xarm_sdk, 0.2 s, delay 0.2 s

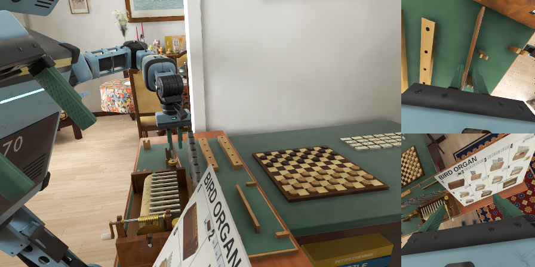R 402 -295 364, 49 11 -87, 2 -99 -11, 110. L 398 304 100, 0 0 -100, -95 -32 0, 22. Base. Camera 561 -511 453, -8 93 -36, 100 7 -5
right.set_servo_cartesian([402.0, -294.6, 364.3, -172.9, -29.3, -2.0])
right.set_gripper_position(850)
left.set_servo_cartesian([397.6, 303.8, 100.0, 179.9, 0.0, -71.6])
left.set_gripper_position(167)
base.move(0.0, 0.0, 0.0)

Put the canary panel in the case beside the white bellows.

right.set_servo_cartesian([401.5, -294.2, 364.8, -172.9, -29.3, -2.0])
left.set_servo_cartesian([399.9, 297.3, 99.2, 180.0, -0.2, -71.6])
base.move(-0.1, 0.0, 0.0)
